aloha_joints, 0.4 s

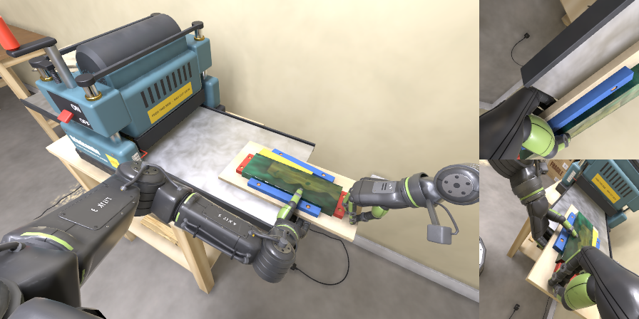R joints 94 55 -115 106 110 -37 -40, 444 -170 904, 2 -1 -100, 25 97 0, 0, tips 13 42 122, 24 48 125, 5 51 126, -10 41 60, -22 40 54. L joints 59 16 -105 109 -8 -82 -82, 476 -32 891, 96 -24 13, -13 3 99, 30, tips 15 -27 124, 21 -72 126, 4 -72 126, -13 -72 122, -28 -69 109. Torso joints 442. Base. Head 16 47. Camera 101 20 1411, 65 19 -73, 27 -96 0
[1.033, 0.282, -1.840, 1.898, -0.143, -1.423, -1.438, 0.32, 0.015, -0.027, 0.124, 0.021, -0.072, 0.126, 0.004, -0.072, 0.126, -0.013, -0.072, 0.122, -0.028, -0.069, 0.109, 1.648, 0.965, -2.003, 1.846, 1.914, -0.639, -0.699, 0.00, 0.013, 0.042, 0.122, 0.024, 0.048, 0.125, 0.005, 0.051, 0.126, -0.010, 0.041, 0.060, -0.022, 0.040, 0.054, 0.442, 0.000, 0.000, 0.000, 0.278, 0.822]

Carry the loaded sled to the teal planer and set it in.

[1.019, 0.279, -1.850, 1.879, -0.168, -1.414, -1.426, 0.16, 0.014, -0.058, 0.111, 0.020, -0.048, 0.119, 0.005, -0.058, 0.121, -0.012, -0.067, 0.121, -0.028, -0.067, 0.109, 1.633, 0.959, -2.010, 1.833, 1.932, -0.625, -0.722, 0.00, 0.012, 0.042, 0.122, 0.024, 0.047, 0.125, 0.005, 0.050, 0.126, -0.010, 0.041, 0.060, -0.021, 0.040, 0.054, 0.442, 0.000, 0.000, 0.000, 0.276, 0.821]
